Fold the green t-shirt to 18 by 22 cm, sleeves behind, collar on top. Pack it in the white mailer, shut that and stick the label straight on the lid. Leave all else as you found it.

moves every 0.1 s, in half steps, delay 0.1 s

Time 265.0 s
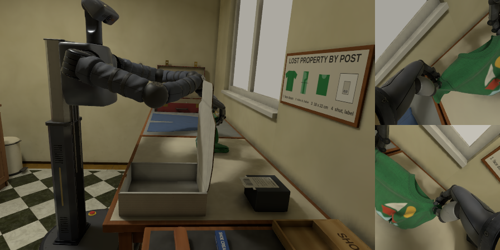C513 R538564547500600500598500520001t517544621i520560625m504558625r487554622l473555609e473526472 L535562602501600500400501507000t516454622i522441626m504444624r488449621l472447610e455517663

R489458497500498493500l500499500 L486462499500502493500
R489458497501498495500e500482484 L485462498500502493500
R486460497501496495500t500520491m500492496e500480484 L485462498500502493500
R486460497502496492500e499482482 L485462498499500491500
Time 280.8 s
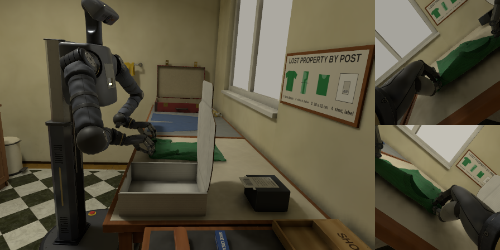C513 R459604533557581515579441520000t518544622i522560626m503558626r488552622l473553609e426562443 L454603590558581493419559508000t516453621i522441626m504444624r488449621l472447610e415551671

hold
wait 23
R498500501501500497500
R498502501501500495500t500518492i498483493m501492496
R498502501500500493500t499512495i498486495m501493497r500501500l500501500
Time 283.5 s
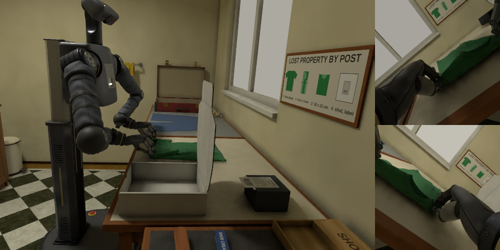C513 R459604533558580515578440519000t518544622i522560626m503558626r488552622l473553609e426562443 L454604590558581493419559508000t516453621i522441626m504444624r488449621l472447610e415551671

R500502500500500493500t498500500i499493498m501497499r500505500l500505500
R500502500501500495500t498492502i500498499m500500499r500507500l500506500
R497502499502500496500t497490502i500500499m500502499r500507500l500507500
R497500499500500496500t497491502
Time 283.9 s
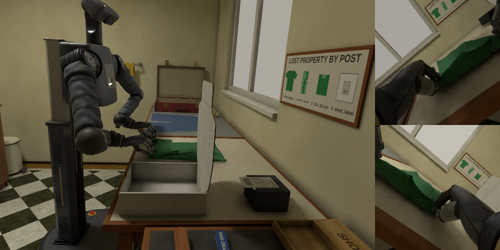C513 R459604533561577516575437519005t517538623i521559626m504558625r488557622l473559609e425563443 L454604590558581493419559508000t516453621i522441626m504444624r488449621l472447610e415551671

R500502500500500496500t498493501i500502500m500503500r500503500l500504500
R498502501t499495501
R498502501501500497500t499495500i500502500m500502500r500503500l500503500
R497500499501500497500
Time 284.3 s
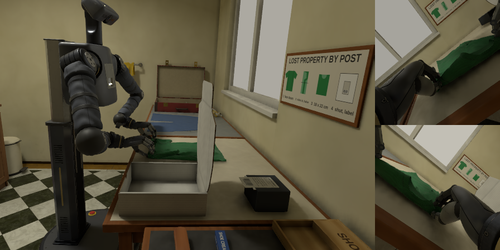C513 R459604533563576516574435519016t515531625i521561625m504561625r487561622l472563609e425563444 L454604590558581493419559508000t516453621i522441626m504444624r488449621l472447610e415551671

R497500499501500497500t500496499i500502500m500502500r500503500l500503500
hold
Rt500495500i500505500m500505500r500505500l500505500
R498500501t500493500i500506500m500506500r500506500l500506500
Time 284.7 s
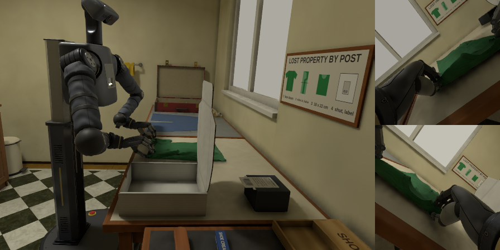C513 R458604533565575516572433518021t515527624i521563625m504563625r487564622l472566609e424564444 L454604590558581493419559508000t516453621i522441626m504444624r488449621l472447610e415551671

R496500500t500493500m500505500e505500504
R493498500t500484499i500511500m500511500r500511500l500510500
R490494499t500480499i500512500m500512500r500511500l501509500
R489490497499498503500t500481500l500508500
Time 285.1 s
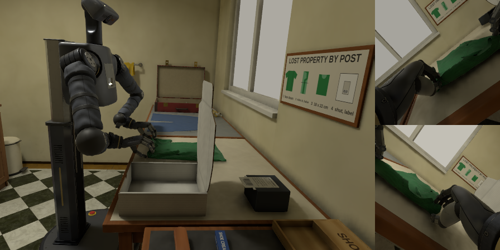C513 R457604533565574516572433518034t515522623i521571625m504571625r487572622l472574609e425564444 L454604590558581493419559508000t516453621i522441626m504444624r488449621l472447610e415551671

R490486495498496508500t500484500l500504500
R494482494496494512500i500501500m500501500
R500478496493490516500t500497501i500499500m500499500
R506476499494486520500t500504501
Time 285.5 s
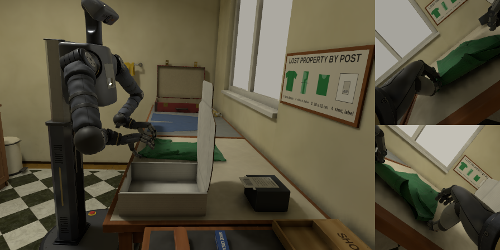C513 R455600532559579517576439523062t515503623i521580625m504580625r487580622l473582609e425560440 L454604590558581493419559508000t516453621i522441626m504444624r488449621l472447610e415551671

R510478501493482523500t500511501r500499500l500499500
R514480503492478521500t500504501i500497500m500499500r500494500l500494500
R515482505491478520500t501511500i500493500m500496500r500499500l500499500e537450480
R518484506491476520500t500501500i500499500m500500501
